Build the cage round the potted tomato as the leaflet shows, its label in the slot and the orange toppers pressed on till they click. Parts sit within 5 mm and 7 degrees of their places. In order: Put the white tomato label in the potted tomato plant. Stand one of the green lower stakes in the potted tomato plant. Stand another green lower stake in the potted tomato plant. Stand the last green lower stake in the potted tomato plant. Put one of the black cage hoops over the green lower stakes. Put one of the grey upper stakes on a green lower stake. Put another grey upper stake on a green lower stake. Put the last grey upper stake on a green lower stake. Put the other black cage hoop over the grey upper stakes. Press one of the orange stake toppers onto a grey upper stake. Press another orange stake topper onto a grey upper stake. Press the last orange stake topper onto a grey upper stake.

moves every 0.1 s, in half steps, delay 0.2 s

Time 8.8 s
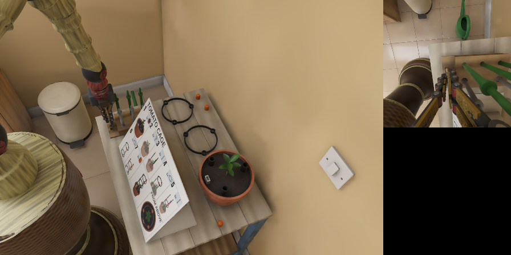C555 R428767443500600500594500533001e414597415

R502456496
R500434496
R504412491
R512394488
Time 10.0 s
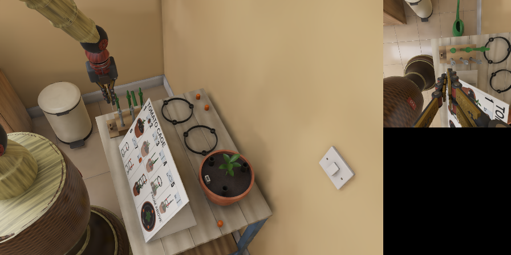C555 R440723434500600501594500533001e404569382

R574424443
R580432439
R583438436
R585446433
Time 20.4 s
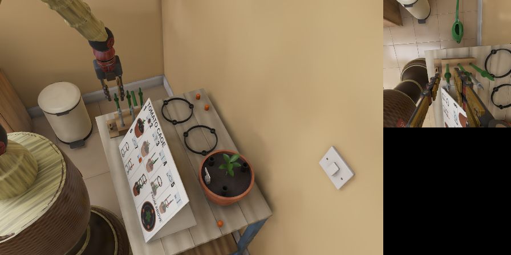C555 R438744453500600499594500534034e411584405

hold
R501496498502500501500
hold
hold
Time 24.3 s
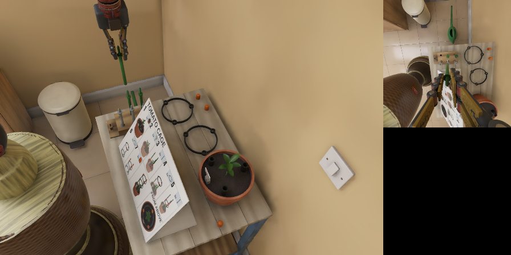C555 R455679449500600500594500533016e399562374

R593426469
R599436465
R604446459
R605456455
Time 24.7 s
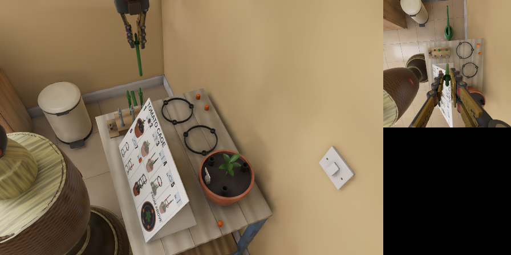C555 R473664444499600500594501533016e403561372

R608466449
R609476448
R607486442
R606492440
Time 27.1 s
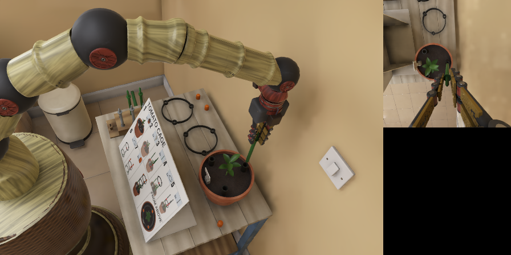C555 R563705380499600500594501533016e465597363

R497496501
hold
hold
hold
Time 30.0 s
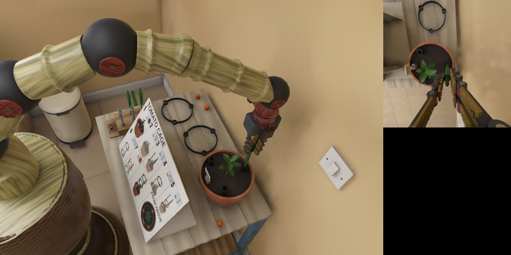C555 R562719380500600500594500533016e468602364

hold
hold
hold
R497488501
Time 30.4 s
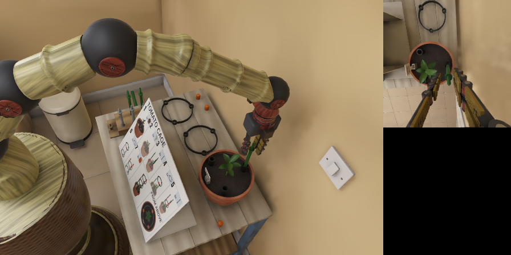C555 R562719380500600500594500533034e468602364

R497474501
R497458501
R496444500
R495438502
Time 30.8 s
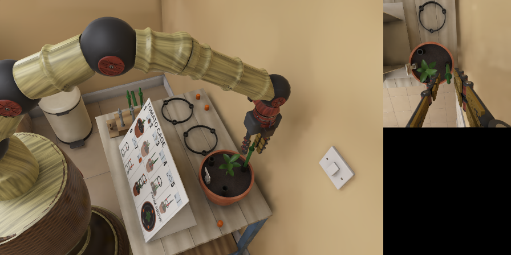C555 R562717380500600500594500533034e468602364

R492442508
R480456524
R464472552
R447486575
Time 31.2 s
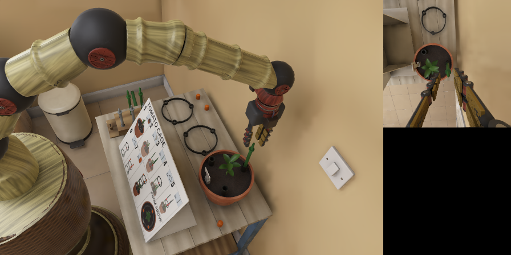C555 R561705382500600500594500533034e464596364

R434496589
R424502591
R421506590
R419510584
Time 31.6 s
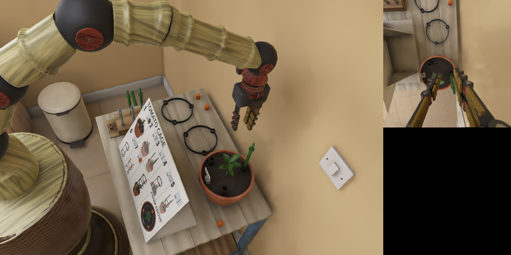C555 R549704398500600500594500533034e456590371

R416512581
R412514579
R409514578
R408516575
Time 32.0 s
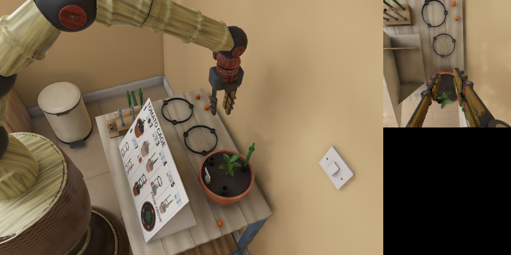C555 R532707415501600499594500533034e447586378

R405518571
R403518566
R402518564
R399518560
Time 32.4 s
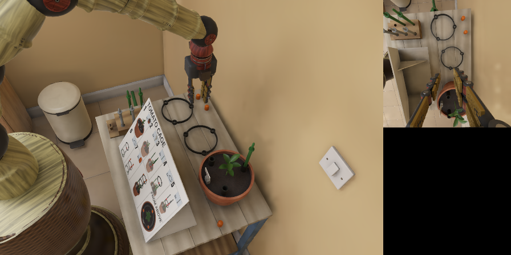C555 R514711430501600499594499533034e438583384

R398520557
R397522555
R397524550
R395524545
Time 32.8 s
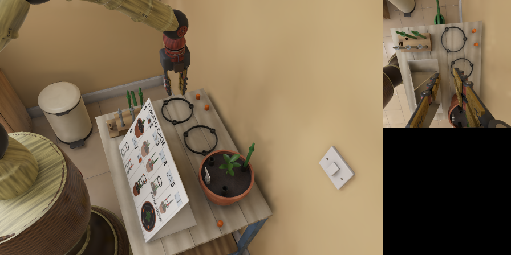C555 R493716442501600499594499533034e429580389

R394524541
R393526538
R393530533
R396532528
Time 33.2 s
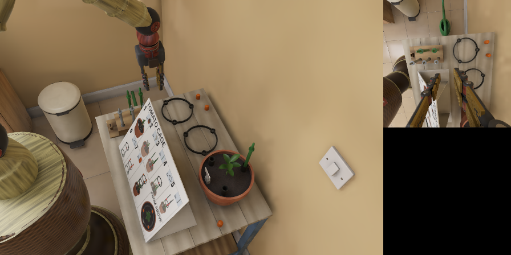C555 R472722451501600499594499533034e421579394

R401536522
R421540515
R451546507
R480554500
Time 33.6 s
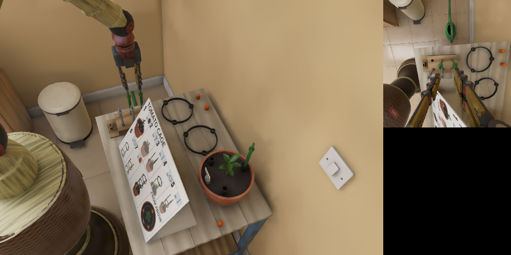C555 R452729456501600499594499533034e414580399

R497566497
R502564496
R501546498
R499522497
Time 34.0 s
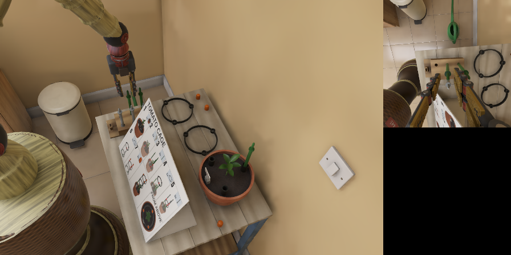C555 R450742457500600499594500533034e417587405

R498508495
hold
R501496498
hold
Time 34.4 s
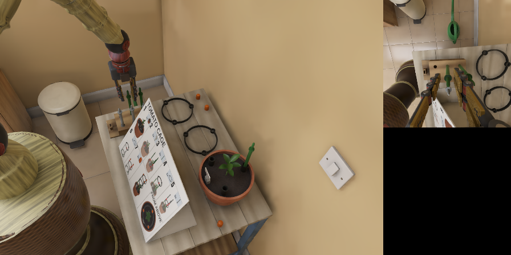C555 R450746456500600500594500534034e418589407

hold
hold
R502498496
hold
R502498495
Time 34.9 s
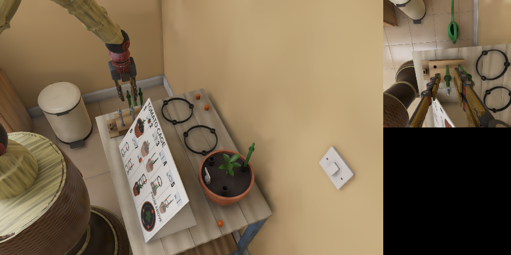C555 R450746457500600500594500534034e418589407

R502496496
hold
hold
R499496497500500500466
hold
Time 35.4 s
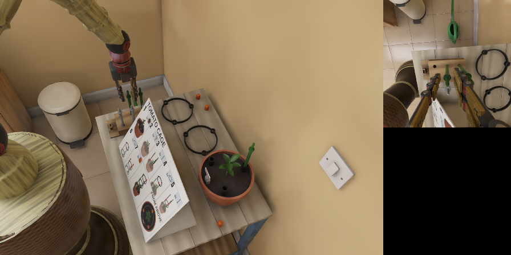C555 R450746456500600500594500533034e418589407

hold
hold
hold
hold
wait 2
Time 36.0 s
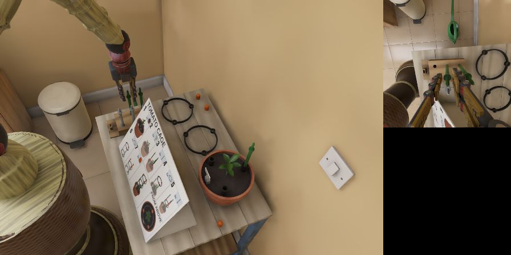C555 R450746456500600500594500533018e418589407

hold
hold
hold
hold
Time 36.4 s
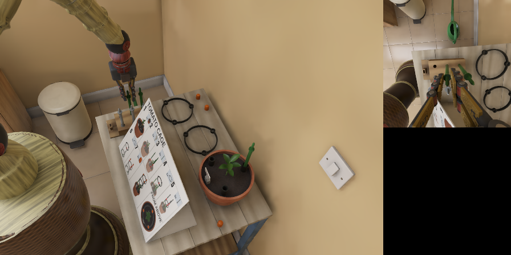C555 R450746456500600500594500533016e418589407

R501490498
R501476498
R501456498
R499438497
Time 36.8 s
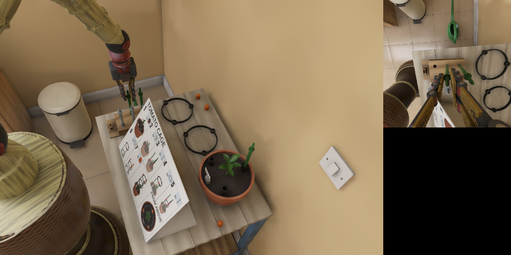C555 R450744456500600500594500534016e417588406

R498418495
R499396493
R500382489
R499378482
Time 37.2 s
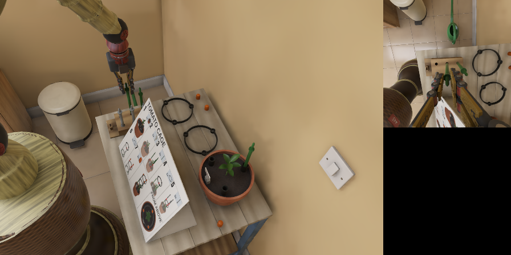C555 R450729456501600500594499533016e412579398

R501378474
R503380469
R505384459
R507386450
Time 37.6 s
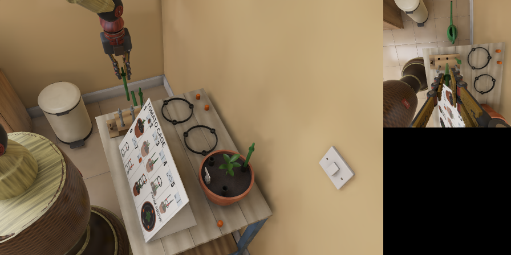C555 R450705452501600501594499533016e404569384

R508392438
R511398431
R518406420
R524416412
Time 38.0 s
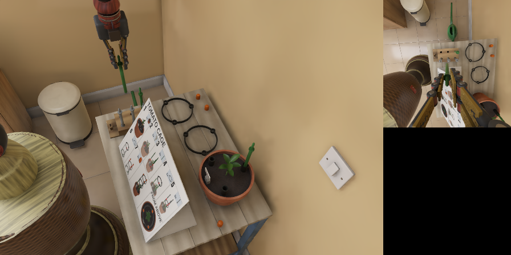C555 R452686443501600501594499533016e398563372

R531428405
R537440398
R544450395
R552462392
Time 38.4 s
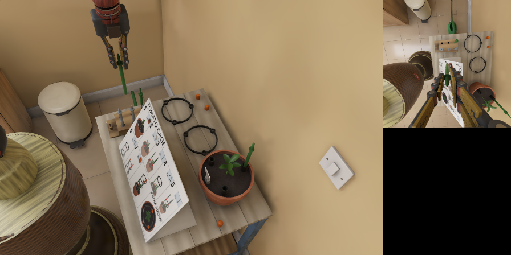C555 R457671425500600501594499533016e389559358

R559476393
R567484394
R572494398
R577502401
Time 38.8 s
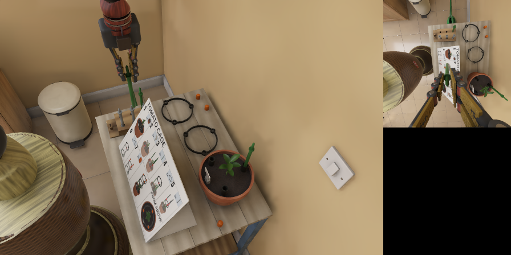C555 R469664402500600501594500533016e384558352

R581512407
R587518412
R591524418
R593528423
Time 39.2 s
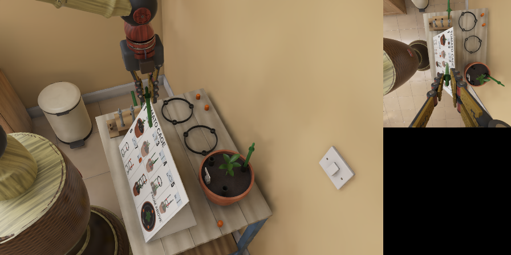C555 R485666384499600501594500533016e393558353

R595534429
R596538436
R600544444
R600548448
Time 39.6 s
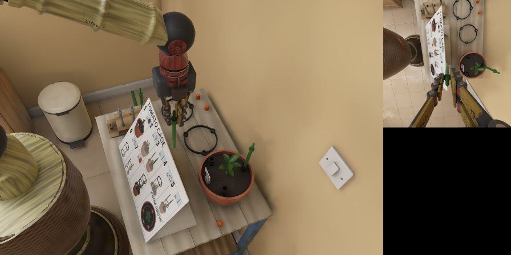C555 R504672370499600501594501533016e409562354

R599554454
R598558461
R594566470
R590572474
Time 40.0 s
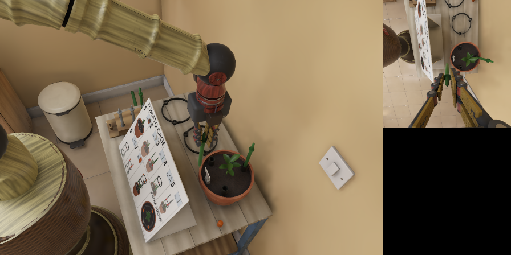C555 R524683361499600500594501533016e430570353

R576578481
R558578488
R536566494
R516546498
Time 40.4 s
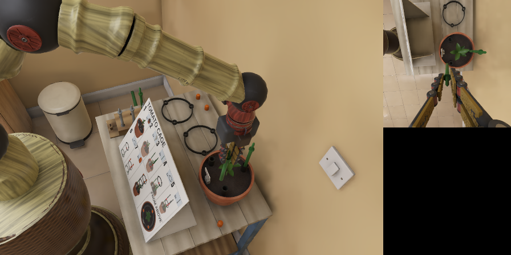C555 R539696357498600500594501533016e444578352

R503526499
hold
hold
R498498499
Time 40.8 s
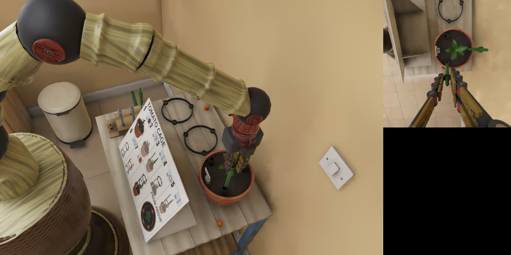C555 R543705357500600500594500533016e451584352

hold
R497498501
hold
R495496502
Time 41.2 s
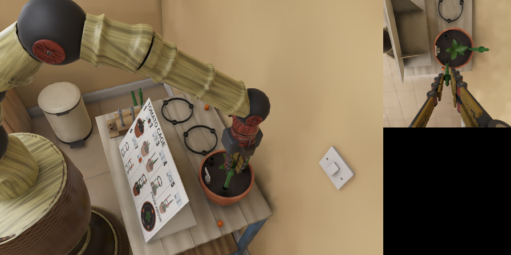C555 R543706357500600500594500533016e451584352

R494496504
hold
hold
hold
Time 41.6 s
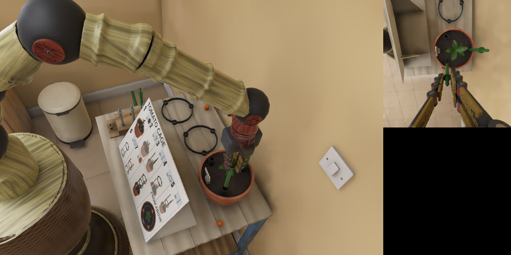C555 R542706357500600500594500533016e451584353

R498502499
R499510497
R496520498
R496524498
R496528500
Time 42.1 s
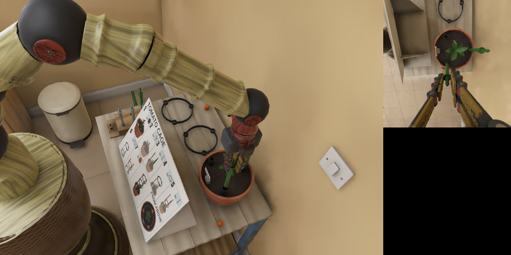C555 R543708357500600500594500533016e452585353

R497530501
R497532501
R497530501
R496522498
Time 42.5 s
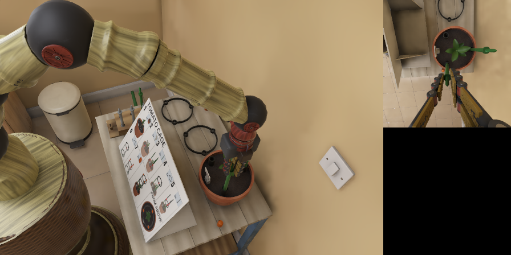C555 R543714357500600500594500533016e454588353

R496514498
R496504498
hold
R497496501
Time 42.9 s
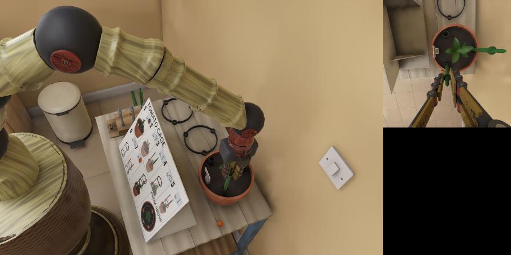C555 R543719357500600500594500533016e456589353

hold
hold
R497496501500500500518
hold
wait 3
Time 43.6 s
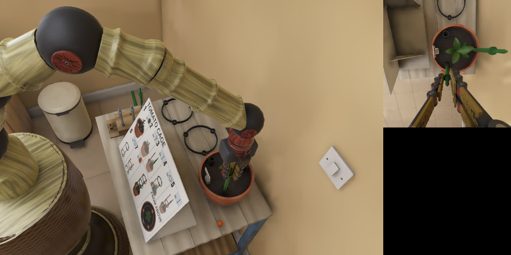C555 R543719357500600500594500533016e456590353

hold
hold
hold
R496490498
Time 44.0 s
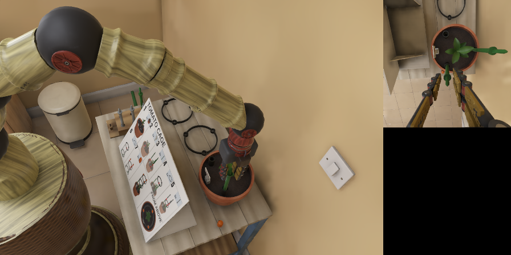C555 R543719357500600500594500533034e456590353

R496476498
R498460499
R497444501
R497440503
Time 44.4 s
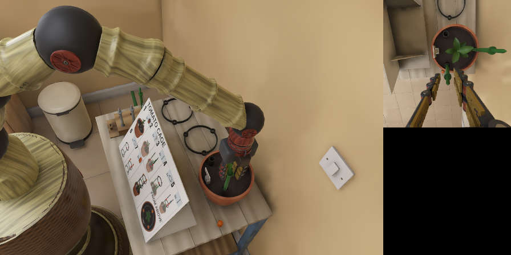C555 R543717357500600500594500533034e454588353

R495442506
R491456525
R485470554
R476486583
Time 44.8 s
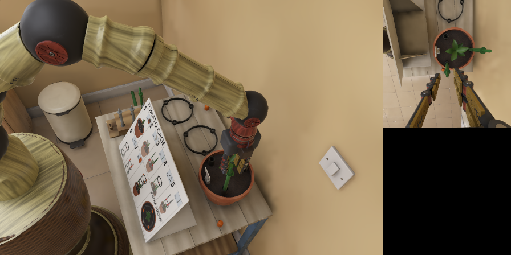C555 R542706358500600500594500533034e450584353

R465496603
R457504608
R453506606
R450508603
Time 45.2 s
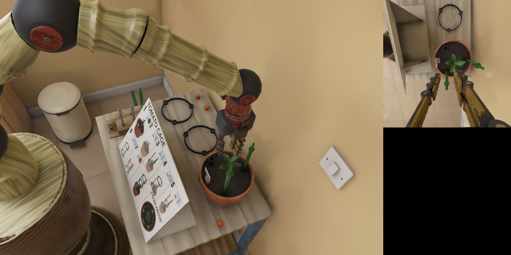C555 R537704375500600499594500533034e446582361

R446512601
R443514599
R438514600
R435516596
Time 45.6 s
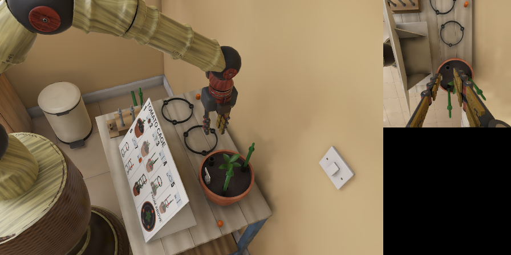C555 R528707396500600499594500533034e442581370

R432518594
R429520591
R428518588
R425520585
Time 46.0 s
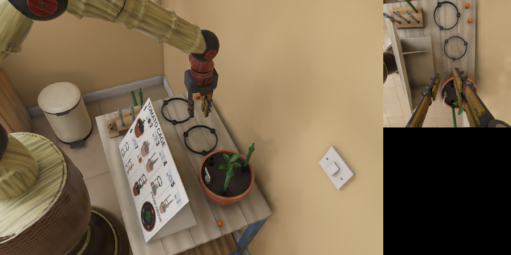C555 R515711415500600499594500533034e437580378

R421522583
R419522580
R418522577
R415524574
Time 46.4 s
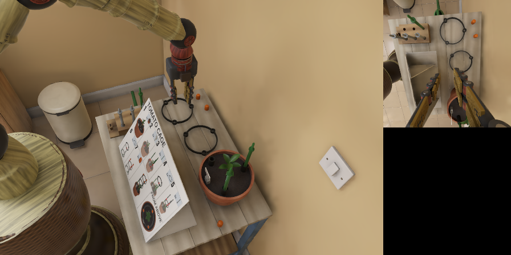C555 R500716433500600499594500533034e431580386

R412526570
R412528566
R410528561
R412532555
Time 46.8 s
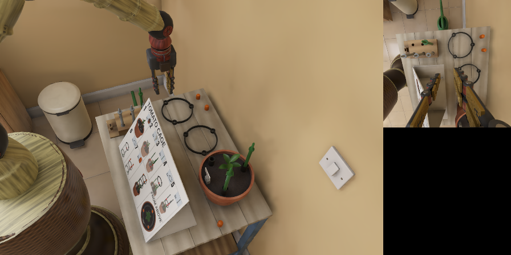C555 R483721448501600499594500533034e425582394

R415534548
R434540534
R461546518
R485556504
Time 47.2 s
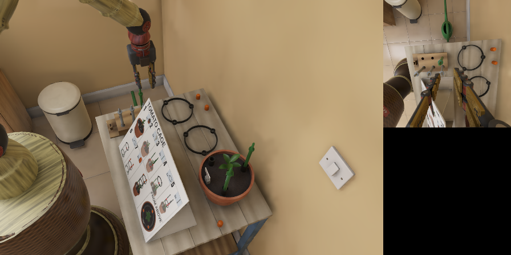C555 R467727458501600499594500533034e421583400

R496566498
R499560497
R499544497
R499522497
